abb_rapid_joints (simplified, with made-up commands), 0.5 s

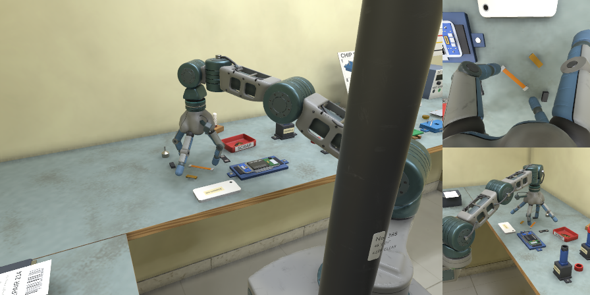R joints 53 -86 58 31 -19 90 2, 587 176 37, 0 0 -100, 64 77 0, 88, tips 0 -54 158, 124 0 138, 0 53 158, -124 0 138. Torso joints 464. Base. Camera -247 356 465, 87 -26 -42, -30 -95 -3
MoveAbsJ [52.8,-86.0,58.5,31.5,-19.4,89.9,2.3], v10, fine, tool0;
g_MoveTo 88.0;
Set_thumb [0.0,-53.6,157.6];
Set_index [124.2,0.0,138.0];
Set_middle [0.0,53.4,157.6];
Set_ring [-124.2,0.0,138.0];
Set_torso [463.9];
Set_base [0.0,0.0,0.0];

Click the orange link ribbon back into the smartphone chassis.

MoveAbsJ [56.5,-89.3,62.4,27.5,-20.4,89.9,2.5], v40, fine, tool0;
g_MoveTo 72.1;
Set_thumb [0.0,-44.6,157.6];
Set_index [123.8,0.0,138.7];
Set_middle [0.0,45.0,157.7];
Set_ring [-124.4,0.0,137.6];
